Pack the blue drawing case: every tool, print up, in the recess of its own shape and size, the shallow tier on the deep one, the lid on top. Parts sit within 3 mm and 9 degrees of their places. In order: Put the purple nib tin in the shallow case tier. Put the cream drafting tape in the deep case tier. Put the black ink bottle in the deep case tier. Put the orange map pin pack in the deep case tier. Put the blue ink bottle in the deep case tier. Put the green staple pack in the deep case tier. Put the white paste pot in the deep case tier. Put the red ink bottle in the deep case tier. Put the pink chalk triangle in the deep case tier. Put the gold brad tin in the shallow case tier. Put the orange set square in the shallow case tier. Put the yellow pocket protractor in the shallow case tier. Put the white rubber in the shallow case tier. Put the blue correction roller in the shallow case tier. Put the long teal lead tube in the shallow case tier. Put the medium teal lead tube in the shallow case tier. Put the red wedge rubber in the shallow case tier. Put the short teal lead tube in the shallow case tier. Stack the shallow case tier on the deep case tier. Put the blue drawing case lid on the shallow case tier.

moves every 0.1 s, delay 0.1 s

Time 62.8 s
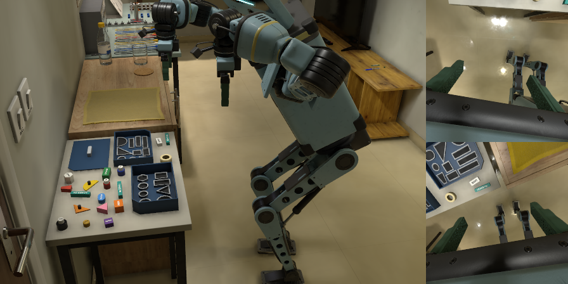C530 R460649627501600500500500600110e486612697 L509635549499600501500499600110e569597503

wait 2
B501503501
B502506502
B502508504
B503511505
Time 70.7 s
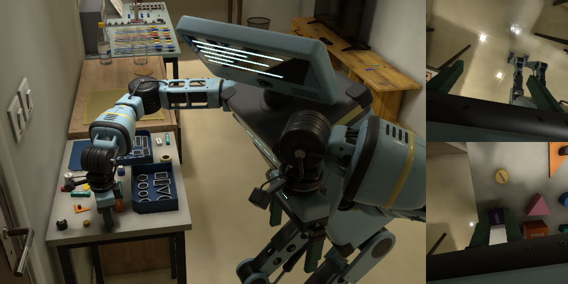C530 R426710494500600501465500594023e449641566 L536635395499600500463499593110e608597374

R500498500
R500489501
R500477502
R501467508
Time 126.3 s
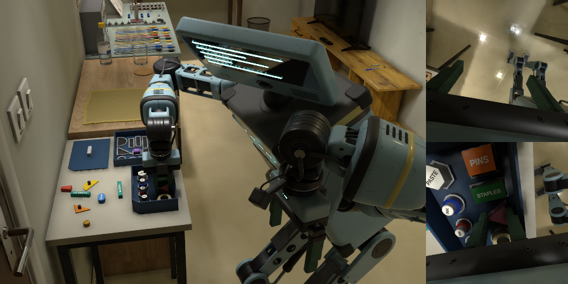C530 R463707531501600500599499517030e464640607 L536635395499600500463499593110e608597374

hold
R500501500500500500510
R500501500500500500505
hold
hold
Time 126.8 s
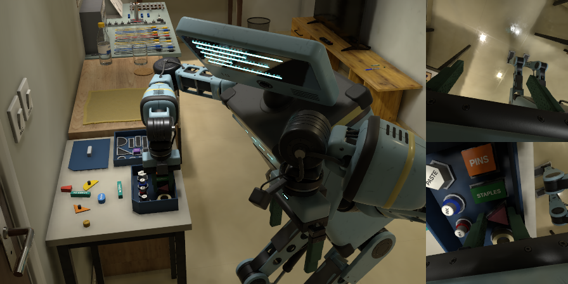C530 R463707531501600500599499517036e464640607 L536635395499600500463499593110e608597374

R500494500
R500483500
R500475500
R500473500e501486501
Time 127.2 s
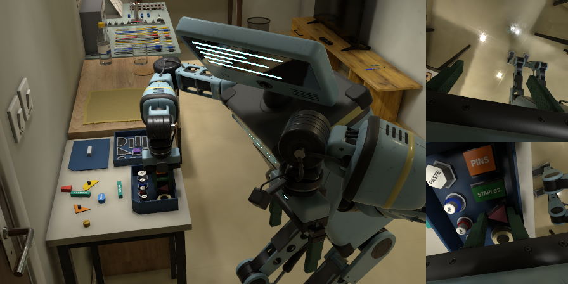C530 R463704531501600500599499517035e464639607 L535635395499600500463499593110e608597374

R497480498
R491490493
R481498486
R468500477
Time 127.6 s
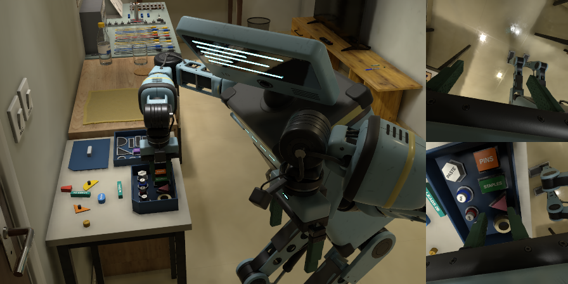C530 R461696529501600500599499517035e463635606 L536635395499600500463499593110e608597374

R460500471
R455500467e482498465
R452500465e482498460
R452500466e484498458
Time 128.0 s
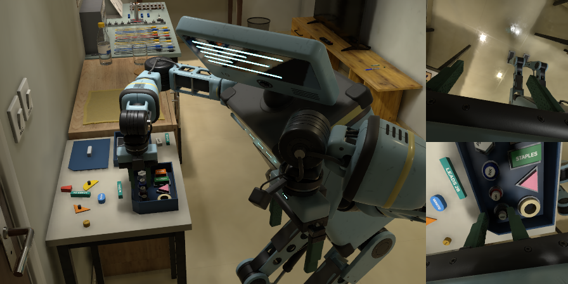C530 R443696516502600500599498517035e454635589 L536634395499600500463500593110e608597374

R452501466
R452500465
R455506468
R460512471
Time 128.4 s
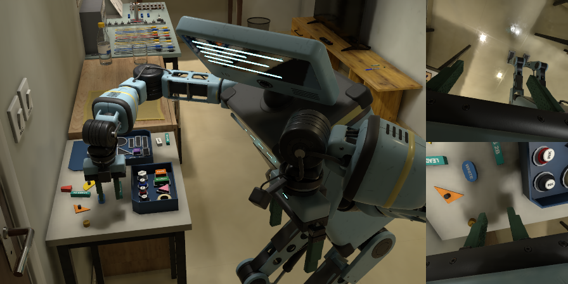C530 R424696504502600500599498517035e450635575 L536635395499600500463500593110e608597374

R470517479
R482518488500500501500
R491513495
R497506498
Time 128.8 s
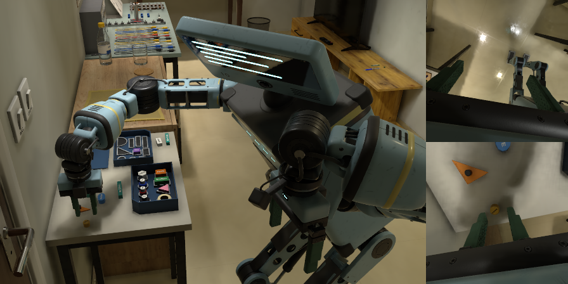C530 R411702495501600501599499517035e448639561 L535635394499600500463499593110e608597374

hold
hold
R501505500
R501511500
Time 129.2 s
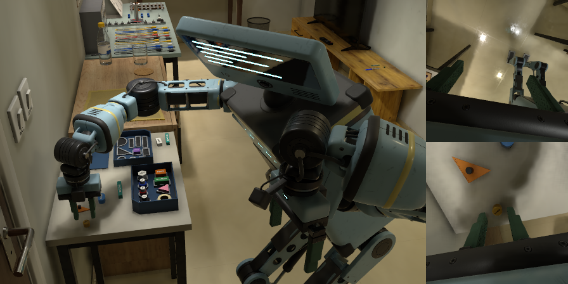C530 R411704494501600500599499517035e448640560 L536635395499600500463499593110e608597374

R501514500
R500512499
R500508499
R500504500500499501465
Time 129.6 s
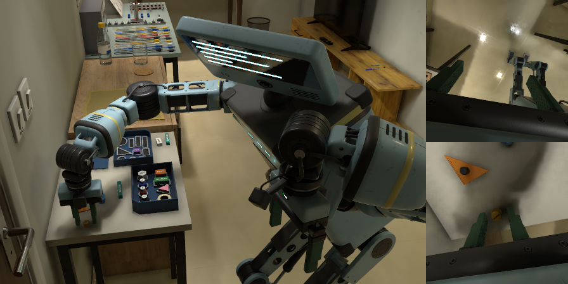C530 R411709494501600500599499517035e448642560 L536635395499600500463499593110e608597374

hold
R500501500500500500500
R500500500
R500498500
